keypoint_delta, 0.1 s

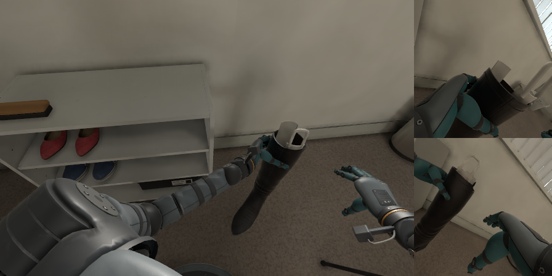R 397 527 242, 2 91 41, 5 -41 91, 96, tips 15 -12 123, 21 106 124, 4 106 125, -12 107 122, -28 104 102. L 250 531 390, 95 31 6, 6 0 -100, 96, tips 15 14 122, 21 -106 124, 4 -105 125, -13 -103 122, -28 -101 104. Camera 1032, 0 76 65, 100 0 0

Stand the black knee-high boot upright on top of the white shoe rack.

R500500500t500500500i500500500r500500500 L490455511504499519494499506t498469503i500527505m501515501r501511502l500500500
